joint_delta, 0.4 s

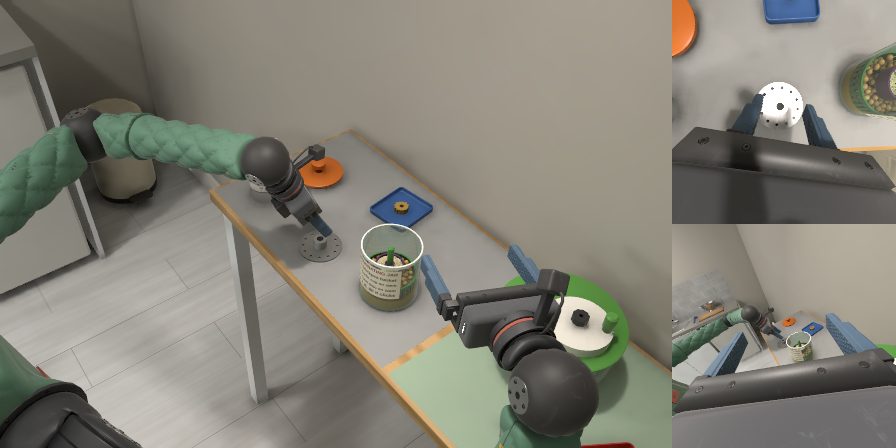R joints 17 59 45 121 -64 76 -7, 509 -541 1233, 66 74 -8, 74 -67 -7, 110. L joints 85 20 -75 111 -115 89 58, 716 -147 938, 42 -24 -88, -50 -87 0, 56. Torso joints 483. Base. Camera -65 -724 1837, 60 41 -68, 57 -82 0

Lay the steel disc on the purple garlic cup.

L496503498502497498499500 B500500500
